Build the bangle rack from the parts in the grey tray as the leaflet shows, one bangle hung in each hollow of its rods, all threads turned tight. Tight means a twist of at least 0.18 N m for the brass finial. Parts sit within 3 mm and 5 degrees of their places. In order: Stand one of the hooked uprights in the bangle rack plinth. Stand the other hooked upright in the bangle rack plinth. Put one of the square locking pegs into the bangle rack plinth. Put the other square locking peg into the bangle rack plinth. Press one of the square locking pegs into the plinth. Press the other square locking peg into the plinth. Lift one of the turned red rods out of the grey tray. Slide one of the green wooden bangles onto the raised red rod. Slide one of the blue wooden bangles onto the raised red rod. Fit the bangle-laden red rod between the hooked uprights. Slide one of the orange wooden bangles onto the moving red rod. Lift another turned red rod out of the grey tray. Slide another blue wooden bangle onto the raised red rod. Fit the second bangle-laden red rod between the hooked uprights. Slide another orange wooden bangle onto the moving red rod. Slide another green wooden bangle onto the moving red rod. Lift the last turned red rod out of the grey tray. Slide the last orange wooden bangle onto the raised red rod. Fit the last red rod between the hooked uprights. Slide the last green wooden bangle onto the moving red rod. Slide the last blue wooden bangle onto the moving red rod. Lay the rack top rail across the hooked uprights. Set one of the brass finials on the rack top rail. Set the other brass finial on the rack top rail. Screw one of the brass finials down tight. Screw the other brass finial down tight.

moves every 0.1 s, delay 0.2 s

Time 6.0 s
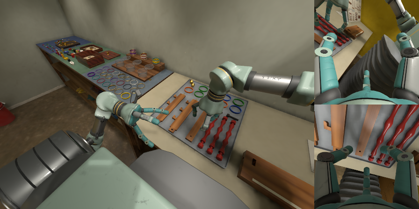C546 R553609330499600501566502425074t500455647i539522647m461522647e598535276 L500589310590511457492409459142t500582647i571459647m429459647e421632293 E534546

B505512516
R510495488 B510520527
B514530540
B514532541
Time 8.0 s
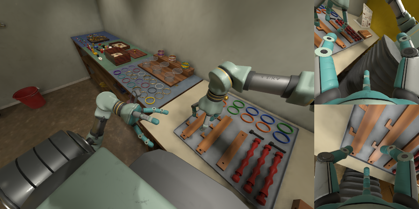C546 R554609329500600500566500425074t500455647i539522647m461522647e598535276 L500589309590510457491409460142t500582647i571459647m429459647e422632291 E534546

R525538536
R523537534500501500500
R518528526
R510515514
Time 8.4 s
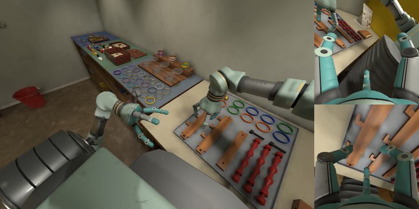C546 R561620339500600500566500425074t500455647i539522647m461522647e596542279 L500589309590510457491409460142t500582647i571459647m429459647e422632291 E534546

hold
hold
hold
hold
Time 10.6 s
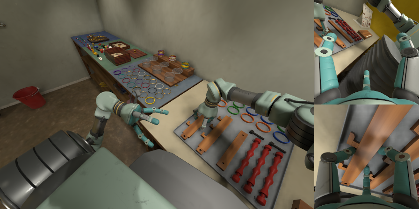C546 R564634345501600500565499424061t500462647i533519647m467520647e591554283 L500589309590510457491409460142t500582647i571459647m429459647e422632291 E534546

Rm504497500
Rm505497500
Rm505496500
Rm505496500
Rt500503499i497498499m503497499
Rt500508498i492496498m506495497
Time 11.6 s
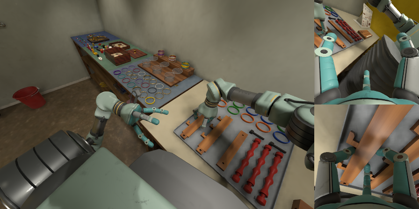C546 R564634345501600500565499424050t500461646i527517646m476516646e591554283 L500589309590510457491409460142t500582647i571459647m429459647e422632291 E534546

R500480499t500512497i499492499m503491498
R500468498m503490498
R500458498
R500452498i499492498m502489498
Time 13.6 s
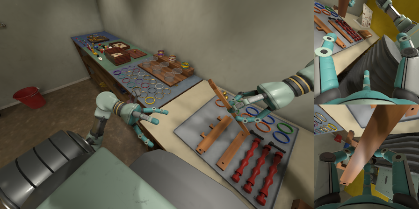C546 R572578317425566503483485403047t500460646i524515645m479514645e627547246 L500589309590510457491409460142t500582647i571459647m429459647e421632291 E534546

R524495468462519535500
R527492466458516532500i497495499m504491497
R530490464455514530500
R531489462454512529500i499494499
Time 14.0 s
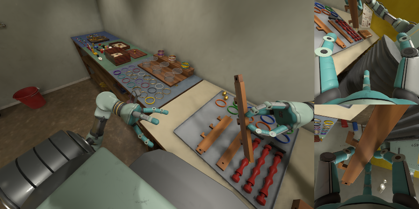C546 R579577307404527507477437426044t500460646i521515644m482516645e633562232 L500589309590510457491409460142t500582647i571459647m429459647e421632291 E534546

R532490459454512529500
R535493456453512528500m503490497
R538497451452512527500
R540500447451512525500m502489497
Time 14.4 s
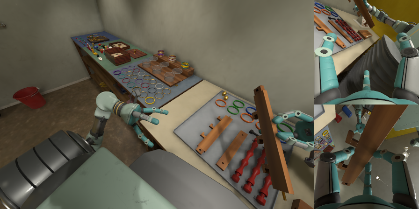C546 R590573294402497517499403475044t500460646i521515644m482516644e637567214 L500589309590510457491409460142t500582647i571459647m429459647e421632291 E534546

R541503444451512525500
R542504444451512525500
R541506445452513525500i500495500m502490498
R540509447452513525500
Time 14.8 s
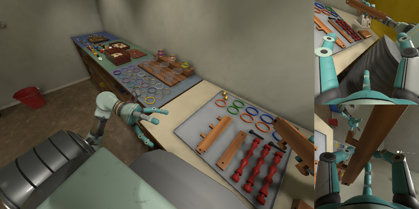C546 R605573277410483539531410532044t500460646i521514644m481515644e636564189 L500589309590510457491409460142t500582647i571459647m429459647e421632291 E534546

R537512449454514525500
R535514453456514525500
R529517460462513522500
R522522471471510516500i501494499m502489497
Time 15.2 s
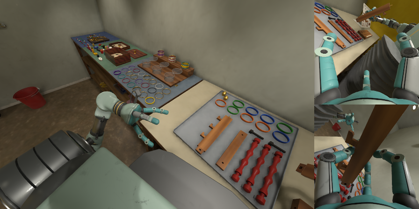C546 R620577258424487563561455565044t500460646i521514644m481515644e630558165 L500589309590510457491409460142t500582647i571459647m429459647e421632292 E534546

R513523482482506510500
R506520492
R501513497497501501500
R498505500499500500500
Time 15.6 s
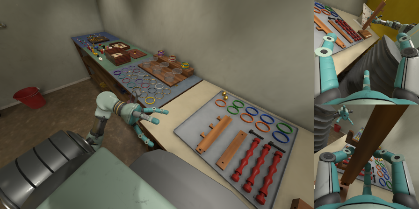C546 R630585247435499576576496565044t500460646i521514644m481515644e625555156 L500589310590510457491409460142t500582647i571459647m429459647e421632292 E534546

Ri502494500m502489498
hold
hold
hold
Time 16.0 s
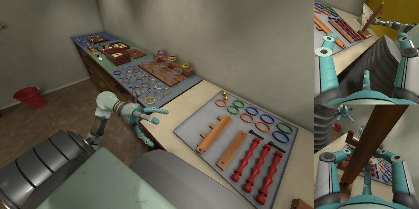C546 R630588246435500576576500565044t500460646i521514644m481515644e625555156 L500589309590510457491409460142t500582647i571459647m429459647e421632292 E534546

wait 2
R498498501
Ri503493499
hold
R498498500
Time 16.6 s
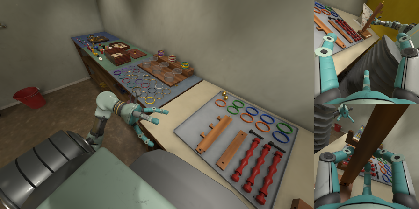C546 R630588246435500576576499565044t500460646i521514645m480515645e625555156 L500589309590510457491409460142t500582647i571459647m429459647e421632292 E534546

hold
hold
R499503500500500501500
R499508500500500502500
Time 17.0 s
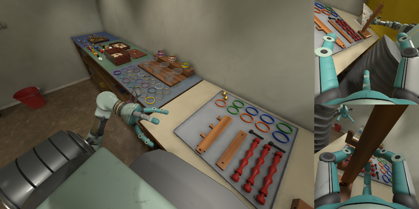C546 R630588247435500576576499565045t500459646i522514644m481515645e625555156 L500589309590510457491409460142t500582647i571459647m429459647e421632292 E534546

R499510500
R499509500499500502500
R499508500
R499509500
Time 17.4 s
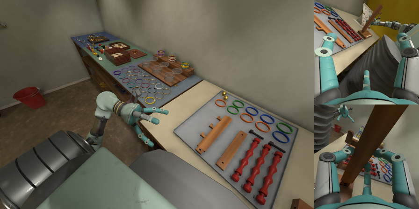C546 R630591247435499576576501565045t500459646i522514645m481515645e626556157 L500589309590510457491409460142t500582647i571459647m429459647e421632292 E534546

R499511500
R499512500
R499512500
R499510500
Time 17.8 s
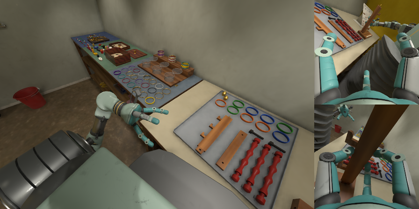C546 R630595247435499576576502565045t500459646i522514644m481515645e627557159 L500589309590510457491409460142t500582647i571459647m429459647e421632292 E534546

R498507499
R498502499
hold
hold
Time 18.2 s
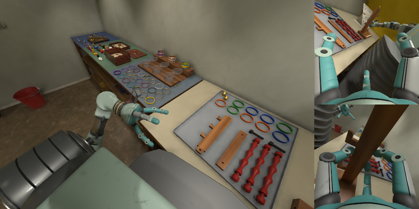C546 R630599247435498576576502565045t500459646i523514644m481514645e628559161 L500589309590510457491409460142t500582647i571459647m429459647e421632292 E534546

Rt500511498i500496500m501493498
Rt500504500i500499500m500497500
R499500500t500499500i501500500m499500500
Rt500498500i502501500m498501500
Rt500497500i503501500m496501500
Rt500496500i504502500m495502500
Rt500491500i513507501m481508501
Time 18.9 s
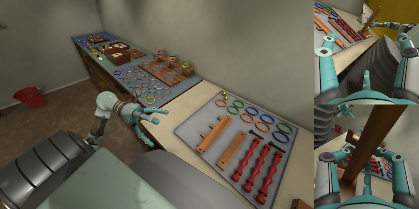C546 R630599247435499576576502565048t500457647i524515645m481516645e628559161 L500589309590510457491409460142t500582647i571459647m429459647e421632292 E534546

R499498499t500494499i513507501
R502498495t500499499m486505501
R506498491t500504500i505503501
R513497485i503502501
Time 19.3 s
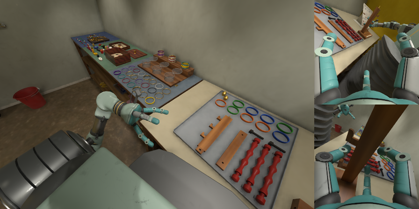C546 R630599247435499576576502565071t500449647i535520646m466522646e628559161 L500589309590510457491409460142t500582647i571459647m429459647e421632292 E534546

R519495482501501499500
R523487491502504495500
R525478506504508491500
R526467527506513487500
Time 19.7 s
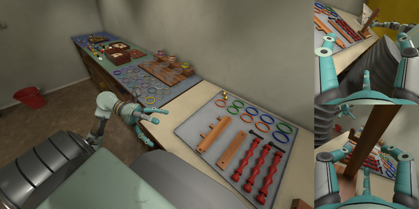C546 R634599242436499576576502564077t500453647i540523647m460523646e628559161 L500589309590510457491409460142t500582647i571459647m429459647e421632292 E534546

R527459542508516484500
R527454552508518481500
R527453555508519480500
R524456556507518478500
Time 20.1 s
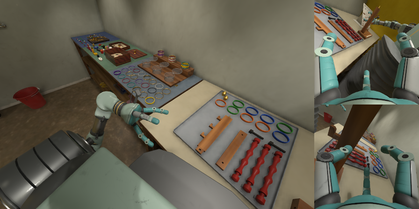C546 R644589250446502584583487554077t500453647i540523647m460523646e627557160 L500589310590510457491409460142t500582647i571459647m429459647e421632292 E534546

R519464556506515474500
R510479557502508466500e512495525 Le501500501
R502494558497503458500
R493506558492497451500
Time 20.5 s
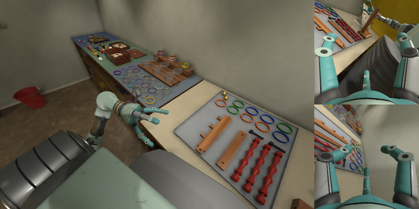C546 R654575269466506594585460534077t500453647i540523647m460523646e629556162 L500589309590510457491409460142t500582647i571459647m429459647e421632292 E534546

R488513556489493448500
R485515546485488449500
R483514536482484451500
R482512524477479455500
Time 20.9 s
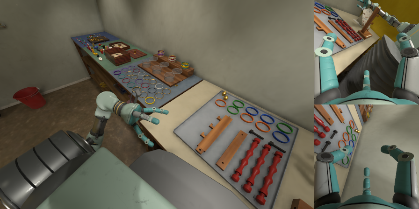C546 R654576290474529592551423539077t500453647i540523647m460523646e634553174 L500589309590510457492409460142t500582647i571459647m429459647e421632292 E534546

R481511514474474459500
R481510506474469464500e503466549
R480510501475463469500e500467551
R478510498477457476500e497470553
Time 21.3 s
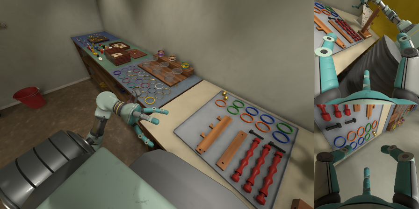C546 R648583300480564574492423564077t500453647i540523647m460523646e637545189 L500589309590510457491409460142t500582647i571459647m429459647e421632291 E534546

R476510496478453481500e494474556
R475511496481450485500e491478554
R474512498485448488500
R474513502490446491500
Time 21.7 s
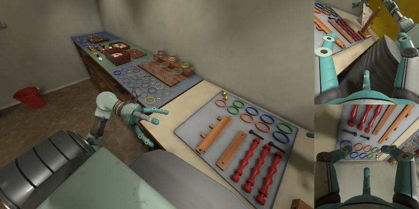C546 R640588299476588540437454563077t500453647i540523647m460523646e636534207 L500590309590510457491409460142t500582647i571459647m429459647e421632291 E534546

R473514505494445494500
R473515507496444496500
R472515507498444496500
R471515508499443497500
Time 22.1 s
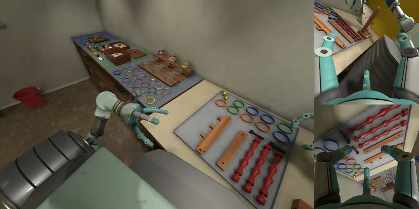C546 R631593298472596509405471515077t500453647i540523647m460523646e633529224 L500589309590510457491409460142t500582647i571459647m429459647e421632291 E534546

R470515507501443497500
R468516507504444497500
R467516507507444497500
R465517508508444498500
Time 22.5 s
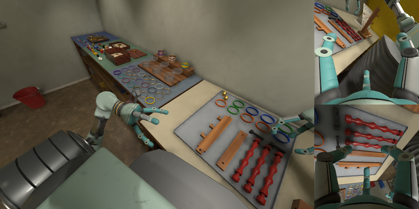C546 R622599301477597489417475451077t500453647i540523647m460523646e628528238 L500589309590510457491409460142t500582647i571459647m429459647e421632291 E534546

R465517508509444498500
R465518508510444499500
R465517507510445499500e494502512
R464517507510445499500e493502513
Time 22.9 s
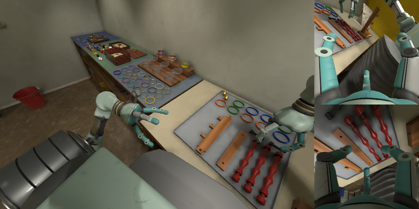C546 R610605304490598486468483407077t500453647i540523647m460523646e625529244 L500589309590510457491409460142t500582647i571459647m429459647e421632291 E534546

R464518509510447499500
R464520516508454499500
R464522524506464500500
R464525535504477500500
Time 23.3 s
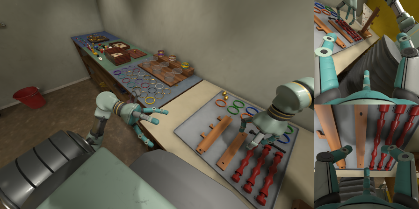C546 R598612307499600494535495406077t500453647i540523647m460523646e623529249 L500589309590510457491409460142t500582647i571459647m429459647e421632291 E534546

R466526542503488500500 L500499499
R472522538
R480515528
R490507515
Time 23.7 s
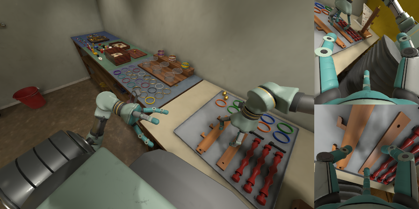C546 R585621319500600500565499424077t500453647i540523647m460523646e615535261 L500589309590510457491409460142t500582647i571459647m429459647e422632291 E534546

hold
hold
hold
hold
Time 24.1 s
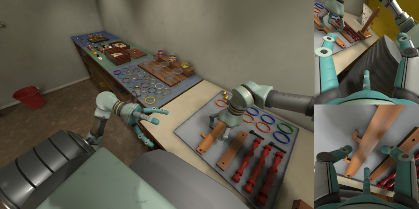C546 R580625326501600500565500424077t500453647i540523647m460523646e610539268 L500589309590510457491409460142t500582647i571459647m429459647e422632291 E534546

hold
hold
R501499498
R502499497
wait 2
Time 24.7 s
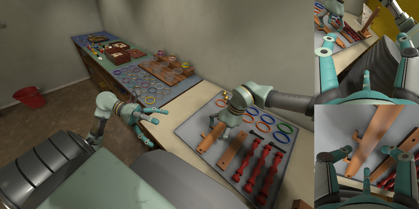C546 R580625326500600500565500424077t500453647i540523647m460523646e610539268 L500589309590510457491409460142t500582647i571459647m429459647e422632291 E534546

hold
R500504498i500499500
R500510498t500504500i495497499m505497500
R500517498t500501500i500499500m500499500
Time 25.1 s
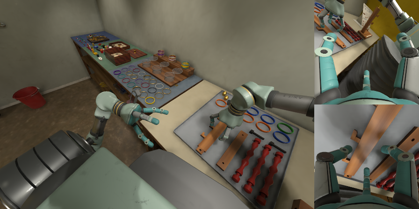C546 R580625326500600500565500424077t500453647i540523647m460523646e610539267 L500589309590510457491409460142t500582647i571459647m429459647e422632291 E534546

R500518498t500505499i495497499m505497499
R500517498t500499500i501501500m499501500
R500512498500500500500t500499500i501501500
hold
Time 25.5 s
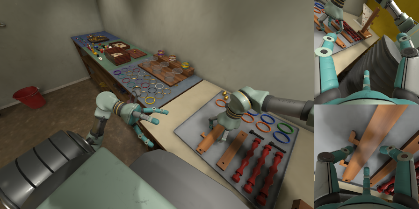C546 R580631326500600500565500424069t500457646i537521646m463521646e610543268 L500589309590510457491409460142t500582647i571459647m429459647e422632291 E534546

R500502499
hold
hold
Rt500504500i496498500m503498500
Rt500505500m504497500
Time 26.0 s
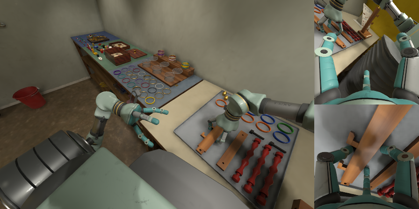C546 R580634326500600500565500424073t500455646i538522646m461523646e610545269 L500589309590510457491409460142t500582647i571459647m429459647e422632291 E534546

Rt500505500i496498500
Rt500505500i496497500m504498500
Rt500505500i496497500m504498500
Rt500505500i496498500m504498500
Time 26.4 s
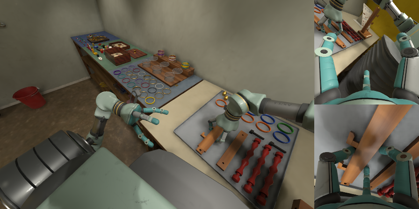C546 R580634326500600500565500424065t500460647i535521646m464521646e610545269 L500589309590510457491409460142t500582647i571459647m429459647e422632291 E534546

Rt500499500i501500500m504497500
Rt500499500i501500500
Rm504497500
hold
Rm504497500
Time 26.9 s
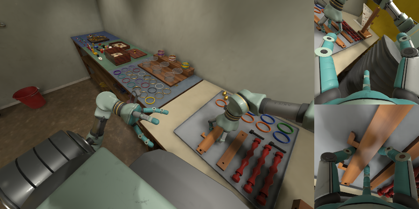C546 R580634326500600500565500424061t500461647i534520647m468519646e610545269 L500589309590510457491409460142t500582647i571459647m429459647e422632291 E534546

Rm500499500
Rt500505499i495497499m504497499
Rt500510497i490494497m509494497
R500498499500500500500t500512497i487492496m512492496
